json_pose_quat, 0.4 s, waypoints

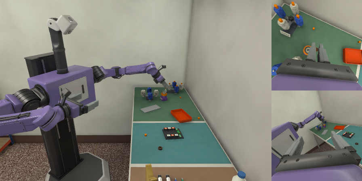R 363 -120 307, -3 100 -7, 99 2 -12, 94. L 452 627 138, 46 46 -76, 71 -70 1, 13. Camera 948 -638 667, -49 78 -39, 85 52 -1
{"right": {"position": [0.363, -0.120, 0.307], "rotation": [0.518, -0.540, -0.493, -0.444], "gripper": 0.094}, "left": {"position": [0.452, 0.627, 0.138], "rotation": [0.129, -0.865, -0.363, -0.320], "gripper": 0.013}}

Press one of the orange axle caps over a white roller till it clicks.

{"left": {"position": [0.364, 0.638, 0.118], "rotation": [0.154, -0.843, -0.415, -0.305], "gripper": 0.000}}
